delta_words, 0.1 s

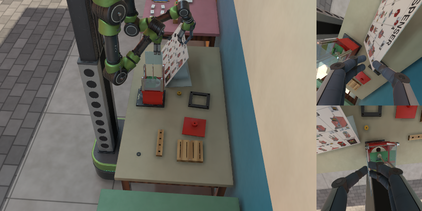R -4 1183 1529, 0 100 -2, -8 -2 -100, 0, tips 0 -9 144, 12 4 144, -12 5 145. L 165 1200 1661, -21 97 -15, 88 26 40, 14, tips 0 16 145, 12 -15 146, -12 -15 146. Base. Camera 1538, 0 74 68, 100 0 0

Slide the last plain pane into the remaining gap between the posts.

R down 7t500529482i500480489m500479488 L right 0 close 1t500501500i500500500m500501500 B500500500
